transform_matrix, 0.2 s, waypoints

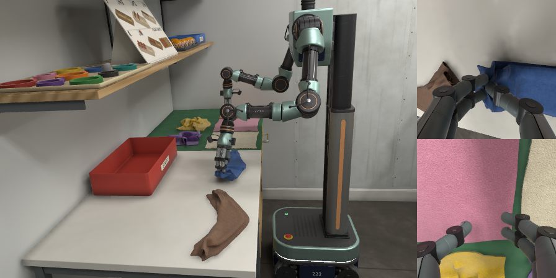R 483 -233 107, 0 0 -100, -1 100 0, 40, tips 0 -29 146, 12 28 147, -12 28 147. L 433 499 57, 13 41 -90, -26 -86 -43, 0, tips 0 7 146, 12 -6 147, -12 -6 147. Base. Camera 234 1766 630, 18 -93 -32, -98 -17 -7
right matrix: -1.000 -0.009 -0.001 0.483 -0.009 1.000 0.000 -0.233 0.001 0.000 -1.000 0.107; gripper: 0.040; thumb: 0.000 -0.029 0.146; index: 0.012 0.028 0.147; middle: -0.012 0.028 0.147
left matrix: 0.958 -0.257 0.125 0.433 -0.286 -0.865 0.413 0.499 0.002 -0.431 -0.902 0.057; gripper: 0.000; thumb: 0.000 0.007 0.146; index: 0.012 -0.006 0.147; middle: -0.012 -0.006 0.147
base: 0.000 0.000 0.000

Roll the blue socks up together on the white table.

right matrix: -1.000 -0.009 -0.001 0.483 -0.009 1.000 0.001 -0.234 0.001 0.001 -1.000 0.107; gripper: 0.039; index: 0.012 0.028 0.146; middle: -0.012 0.028 0.146
left matrix: 0.958 -0.226 0.176 0.426 -0.286 -0.757 0.588 0.483 0.000 -0.613 -0.790 0.052; thumb: 0.000 -0.008 0.138; index: 0.012 0.005 0.142; middle: -0.012 0.006 0.142
